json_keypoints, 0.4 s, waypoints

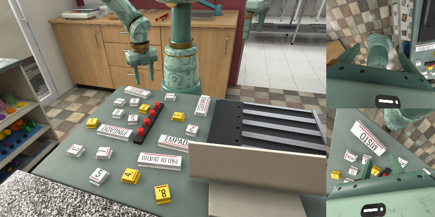R 106 -350 942, 1 0 -100, 30 95 1, 50. L 345 44 1075, 0 0 -100, 0 -100 0, 110. Base. Camera 683 -794 1312, -60 55 -58, 71 70 -6
{"right": {"points": [104.3, -349.9, 1062.1, 95.0, -383.0, 941.9, 116.3, -316.3, 942.3]}, "left": {"points": [345.4, 43.9, 1195.0, 345.2, -21.0, 1075.0, 345.3, 109.0, 1075.1]}, "base": [0.0, 0.0, 0.000]}

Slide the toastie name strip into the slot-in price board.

{"right": {"points": [56.6, -359.6, 1049.4, 64.5, -393.0, 929.1, 50.7, -324.3, 929.6]}, "left": {"points": [345.4, 43.9, 1195.0, 345.3, -21.0, 1075.0, 345.3, 109.0, 1075.0]}, "base": [0.2, 0.0, 0.000]}
